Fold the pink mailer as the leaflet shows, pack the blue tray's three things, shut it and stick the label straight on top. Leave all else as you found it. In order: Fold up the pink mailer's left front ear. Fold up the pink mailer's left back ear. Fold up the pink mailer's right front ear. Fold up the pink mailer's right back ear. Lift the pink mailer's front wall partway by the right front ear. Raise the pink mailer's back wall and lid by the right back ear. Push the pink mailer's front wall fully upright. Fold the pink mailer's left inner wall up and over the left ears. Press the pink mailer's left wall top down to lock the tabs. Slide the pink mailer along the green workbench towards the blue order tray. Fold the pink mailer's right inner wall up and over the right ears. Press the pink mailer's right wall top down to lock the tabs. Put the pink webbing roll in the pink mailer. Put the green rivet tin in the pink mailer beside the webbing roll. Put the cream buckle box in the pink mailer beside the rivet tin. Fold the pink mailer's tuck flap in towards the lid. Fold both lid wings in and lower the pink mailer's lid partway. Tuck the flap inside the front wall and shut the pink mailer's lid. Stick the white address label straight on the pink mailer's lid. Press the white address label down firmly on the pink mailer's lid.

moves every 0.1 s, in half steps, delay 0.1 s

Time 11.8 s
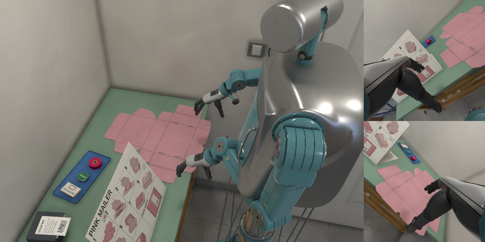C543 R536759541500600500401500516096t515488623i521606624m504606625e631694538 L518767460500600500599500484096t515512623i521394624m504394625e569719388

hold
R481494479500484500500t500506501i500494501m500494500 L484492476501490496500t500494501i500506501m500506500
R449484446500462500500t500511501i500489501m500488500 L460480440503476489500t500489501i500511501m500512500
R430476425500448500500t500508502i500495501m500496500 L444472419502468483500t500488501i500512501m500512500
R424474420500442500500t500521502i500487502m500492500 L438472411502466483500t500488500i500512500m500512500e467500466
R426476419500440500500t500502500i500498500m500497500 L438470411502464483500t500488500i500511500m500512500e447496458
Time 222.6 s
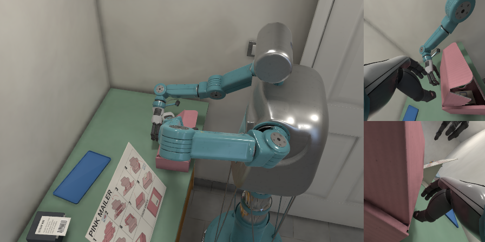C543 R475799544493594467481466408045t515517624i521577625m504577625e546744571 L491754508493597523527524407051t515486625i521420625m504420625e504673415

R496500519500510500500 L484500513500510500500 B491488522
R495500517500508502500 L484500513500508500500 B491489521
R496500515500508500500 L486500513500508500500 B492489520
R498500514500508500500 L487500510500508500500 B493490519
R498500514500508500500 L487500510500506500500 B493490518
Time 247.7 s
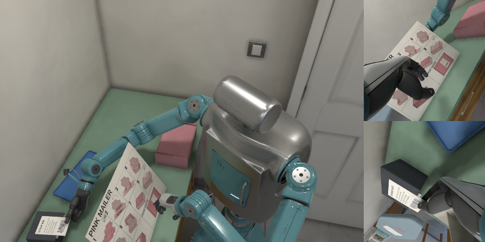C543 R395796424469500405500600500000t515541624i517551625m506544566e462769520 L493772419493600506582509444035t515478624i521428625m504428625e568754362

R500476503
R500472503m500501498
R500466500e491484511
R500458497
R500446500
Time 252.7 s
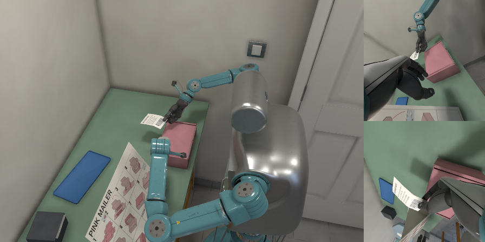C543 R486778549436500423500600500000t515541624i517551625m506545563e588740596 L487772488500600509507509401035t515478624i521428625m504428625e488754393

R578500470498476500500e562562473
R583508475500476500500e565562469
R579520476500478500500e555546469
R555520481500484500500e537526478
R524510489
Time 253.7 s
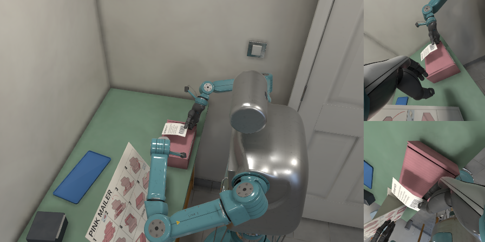C543 R510781541456500410500600500000t515541624i517551625m506545563e604751589 L487772488500600509507509401035t515478624i521428625m504428625e488754395

R498504502499500494500 L506524593494510501500
R498506502498500490500 L506524601494510501500
R500508500498500488500 L505524599496510501500
R500508498495500487500 L507524598496510501500
R500506500495498487500 L507524598496510501500e515470595
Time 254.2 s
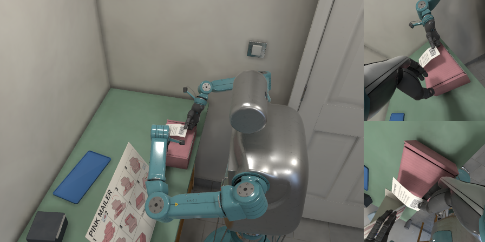C543 R510782541456502410508600498000t515541624i517551625m506545563e601748591 L488778512501600504499504400035t515478624i521428625m504428625e489752421

R500506500498498488500t502513496 L507524598494510501500e516448591
R498506500498500490500 L509530596496508503500e521442588
R498504500499500494500 L512538591e529450586
R500504500499500494500 L509536566e527470562
R500504500498500492500 L502526530e514490528
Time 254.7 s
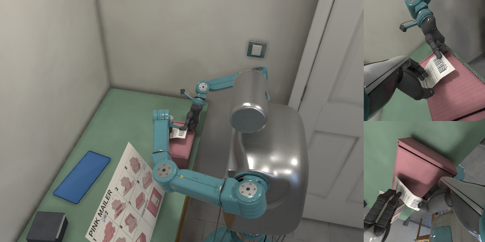C543 R509784541457504410516599496000t515542624i517552625m506545563e598745593 L490786535500600499492499400035t515478624i521428625m504428625e493741441

R500502498498500488500 L499520506e503498505
R500502498496500482500 L498516500
R498504500496500478500 L500516500
R498506500495500476500e460458514 L500518500
R498504502496500478500 L500516498
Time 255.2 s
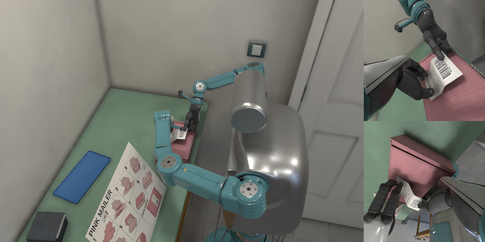C543 R509785540458508410531595493000t515542624i517552625m506545563e590736596 L490792539500600500492500400035t515478624i521428625m504428625e496741444

R498504502496500480500e480506502 L500516498
R498502500497500486500 L500516498
hold
Lm500499501
hold
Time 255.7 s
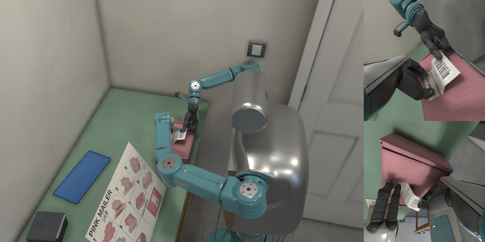C543 R509786540459511410543590491000t515542624i517552625m506545563e588738596 L490793539500600501492501400035t515479624i521429625m504429625e496742444

Rt502511496 Li500499501
R500500500500500498500t501506498i501494498 Lt500499501
R500500500499500496500t500499500i500501500
R502498500 L500516498m500498501
R504498499t500498500i500502500
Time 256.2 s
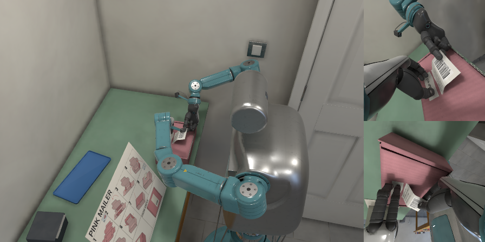C543 R509786540459511410544589491000t515541624i517552625m506545563e588738596 L490793539500600501492501400034t515478625i521429626m504429625e496742444

R506498499t500498500i500502500
R506500499t500497500i499504500
R506500499t500491500i498510500m500501503
R508500498t500489500i498514499m500500505
R513498495498498500500i498513499m500499508 Li500498500
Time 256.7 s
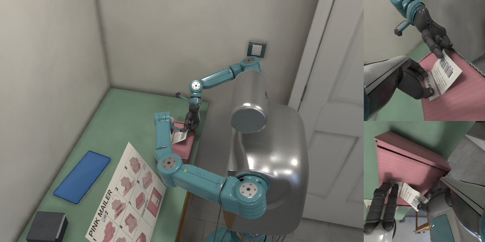C543 R511786540459511410544589491000t515536624i516558626m506545563e588734597 L490793539500600501492501400034t515478625i521429626m504429625e496742444

R522498496i499509499m500499505e480420504
R526500495500500500500i499505499m500501503e482418500 Lt499500500m500498501e502506500
R526502497502500502500m500500502
R522502500i500497501 Li500500499
R522502498500500502500i500495501m500500502 Lt497502499
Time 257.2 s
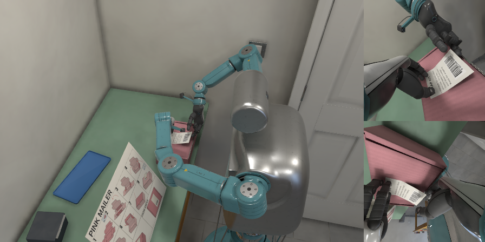C543 R516785539459511409543590491016t515528624i515572624m507545571e585717597 L491793539500600501492501400034t517477625i521427626m504428626e496741445

R524502495i500494501m500500502
R524502495500500502500
R516502499i500498500 Li500501501
R506500501m500499501 Lt496501501
Lt498495500i500503500m500502500
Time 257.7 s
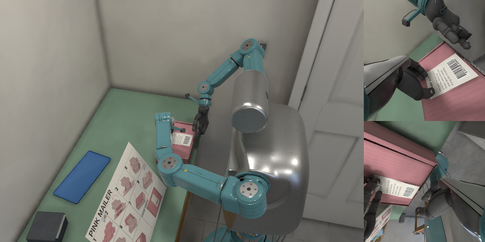C543 R522786538458510410541591491013t515527624i515567625m507544574e585710596 L491793540500600501492501400035t517478624i521428625m504428625e496742444

Lt500486498i500508498m500505499
Lt500483496i500511497m500506498
Lt500488498i500506499m500503499
Lt498506501i500493502m500495501
R498502502 Lt498514503m500493502
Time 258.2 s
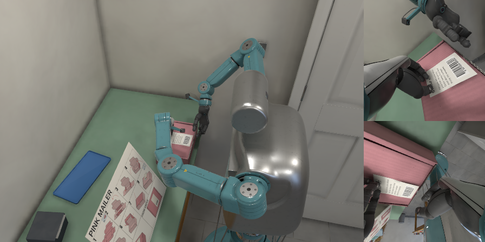C543 R522786538459510410541591491012t515527624i515566625m507543574e585710596 L490793539500600500492500400016t516467622i521438623m504434623e496742444

Lt498516503i500488502m500493502
Lt498515502i500490502m500494502
Lt498514502i500491502
Lt499514501i500494501
R501498506 L497512496t499511501
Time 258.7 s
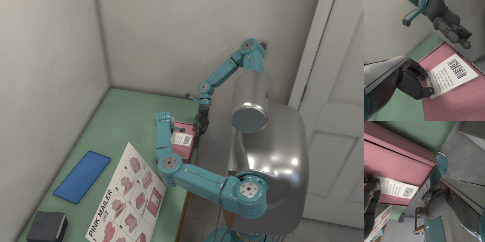C543 R522786538459510410541591491012t515527624i515566625m507543574e585710596 L491793539500600501492501400035t515478624i521428626m504427625e496741444

R507488525e513488495 L498506498i500495500
R512478542e527484493 L500496498m500499501
R514472548e531484492 L509490494t500503500i500498500
R514470548e531486492 L519488492t500496500i500503500m500501500
R511464543e529492492 L525494491t501492500i500505500m500502499
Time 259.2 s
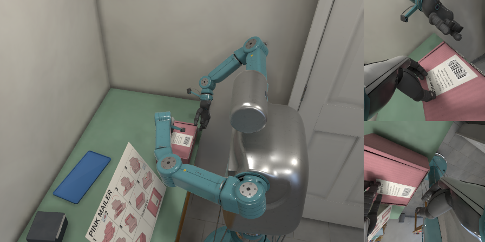C543 R524782546458510410541591491012t515527624i515566625m507543574e590706595 L491792539500600500492500400048t514487625i521423626m504425626e495741444

R506462542e523490491 L525504493m500502499
R504460542e519488492 L518518496t501495499e497502496
R503464538e519496494 L508524498
R502478522 L502514500m500501500
Lt500498500
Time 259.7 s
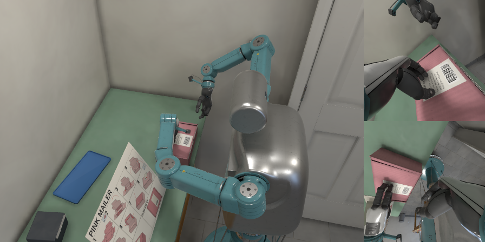C543 R526772557458510410541591491012t515527624i515566625m507543574e597703592 L496793538500600501492501400037t515480624i521428626m504428625e494741442

L500502498
L504492497
R500500502 L518486496i500500499
L533484493
R500500500 L537494491
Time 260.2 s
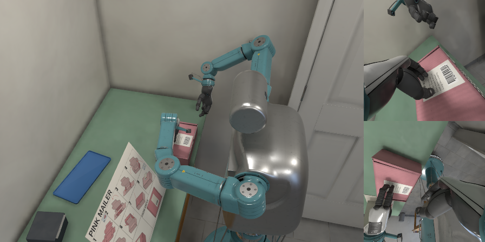C543 R526771558459510410541591491012t515527624i515566625m507543574e597704592 L499791537500600500492500400035t515478624i521428625m504428625e493740441

L533506491
L520516496i500500501
L508518498
L502516500
L500514500
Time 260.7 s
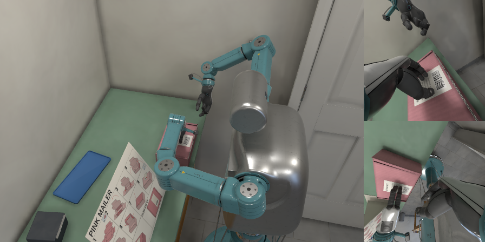C543 R526771558459510410541591491012t515527624i515566625m507543574e597704592 L505793536500600500492500400035t515478624i521428626m504428625e493741440

hold
L500510500m500499500
L500500500
L504490497
L517484495i500500499
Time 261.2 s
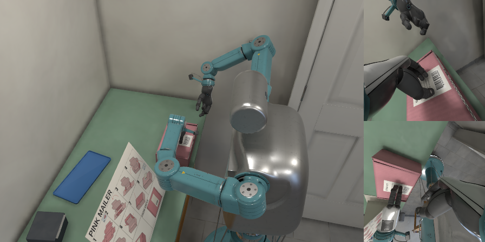C543 R526771558459510410541591491012t515527624i515566625m507543574e597704592 L505793536500600500492500400035t515478624i521428626m504428625e493741440

L531484492
L537494493e498490500
L533506493
L522514496i500500501
L510518498e504520499
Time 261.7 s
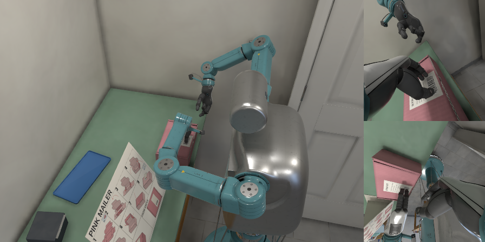C543 R526771558459510410541591491012t515527624i515566625m507543574e597704592 L513791534500600500492500400035t515478624i521428625m504428625e492740440

L502516500e506528499
L500512500e506524499
L498510500e504514499
hold
hold
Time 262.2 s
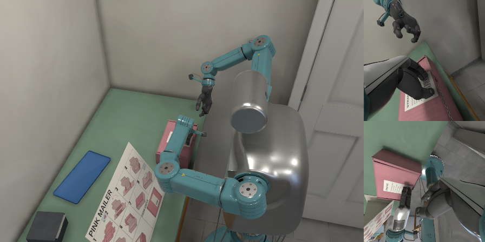C543 R526771558459510410541591491012t515527624i515566625m507543574e597704592 L513793534500600501492501400035t515478624i521429626m504428625e493744439

L498506498
L498490498i500499500
L496470493m500500501
L491454477
L488452458
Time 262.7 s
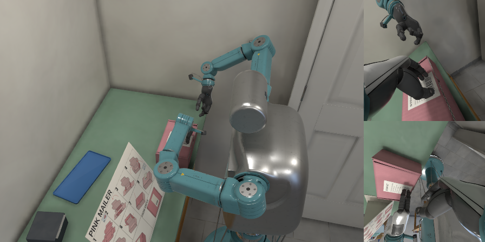C543 R526771558459510410541591491012t515527624i515566625m507543574e597704592 L513789533500600500492500400035t515478624i521428626m504428626e493742439

L478454439
L473460424m500500499
L471462416
L471460414e473476418
L471460414e479474416
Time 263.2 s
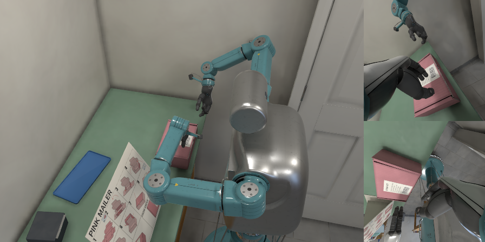C543 R526771558459510410541591491012t515527624i515566625m507543574e597704592 L507778514500600501492501400035t515478624i521428626m504428625e485738423

L474464420e486478421
L484478450
L495492483
hold
hold
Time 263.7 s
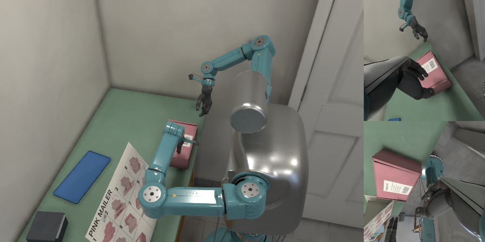C543 R526771558459510410541591491012t515527624i515566625m507543574e597704592 L502772501500600501492501400035t515478624i521428626m504428625e482733407

hold
hold
hold
hold
hold
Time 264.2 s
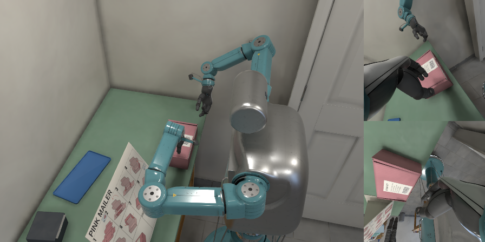C543 R526771558459510410541591491012t515527624i515566625m507543574e597704592 L502772501500600500492500400035t515478624i521428626m504428625e482733407

hold
hold
hold
hold
